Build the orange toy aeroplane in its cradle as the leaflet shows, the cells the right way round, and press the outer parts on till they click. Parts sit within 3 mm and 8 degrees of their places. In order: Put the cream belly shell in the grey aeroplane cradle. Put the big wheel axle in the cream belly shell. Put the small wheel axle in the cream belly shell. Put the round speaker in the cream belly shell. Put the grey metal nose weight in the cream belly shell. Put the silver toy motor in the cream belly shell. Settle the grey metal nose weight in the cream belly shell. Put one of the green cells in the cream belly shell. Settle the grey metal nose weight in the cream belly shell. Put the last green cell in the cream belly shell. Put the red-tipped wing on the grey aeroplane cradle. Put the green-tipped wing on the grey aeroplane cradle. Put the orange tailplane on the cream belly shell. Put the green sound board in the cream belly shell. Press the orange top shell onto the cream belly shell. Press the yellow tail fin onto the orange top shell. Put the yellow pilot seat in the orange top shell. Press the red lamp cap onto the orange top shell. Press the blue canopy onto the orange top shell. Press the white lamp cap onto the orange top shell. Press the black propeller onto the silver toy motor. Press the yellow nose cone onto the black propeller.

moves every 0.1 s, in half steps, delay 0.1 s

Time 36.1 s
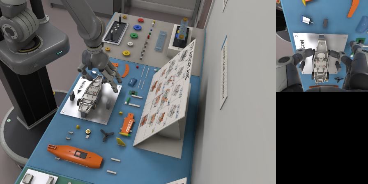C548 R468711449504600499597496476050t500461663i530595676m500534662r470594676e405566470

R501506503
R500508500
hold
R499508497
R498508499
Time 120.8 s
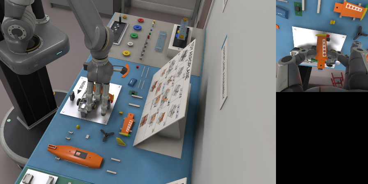C548 R475704424500600500483500401029t500472659i530602674m500523661r470595676e421570476

R500510493500506500500
hold
hold
hold
hold
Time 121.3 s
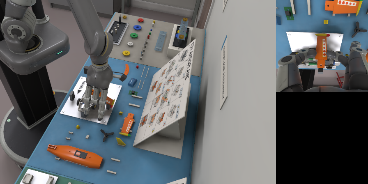C548 R475706421500600500475500403029t500472659i530601674m500523661r470595676e425572475

hold
R499500502
hold
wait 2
R498500499498504489500
R498500499497508479500
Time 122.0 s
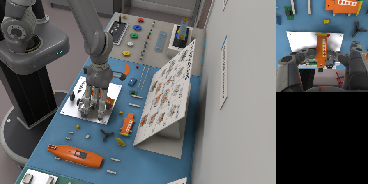C548 R475707422500600500475500403029t500472659i530601674m500523661r470595676e424572475

R498502499498506484500
R501510498
R503512499
R501508498501500498500
R497504501
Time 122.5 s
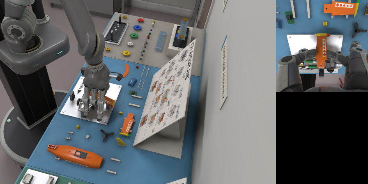C548 R476708421510600498472501404029t500472659i530601674m500523661r470595676e421570473

hold
R499502502
R500504500
R500508500
R500510500
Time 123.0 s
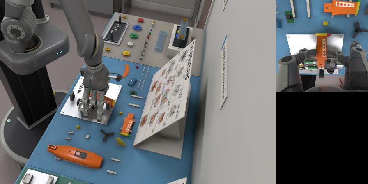C548 R475709421511599499472502404029t500472659i530601674m500523660r470595676e421570473

R500514500
R500516500
R500510500
hold
hold
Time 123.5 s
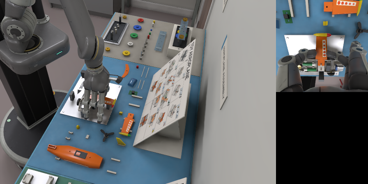C548 R475712421511599499472502404029t500472659i530601674m500523660r470595676e423571473

Rt500505498i500503498m500492497
Rt500501500i500501500m500499500
Rt500498500m500501500
Rt500497500m500503500
Rt500495500m500505500
Rt500494500i500507496m500508500r500508496
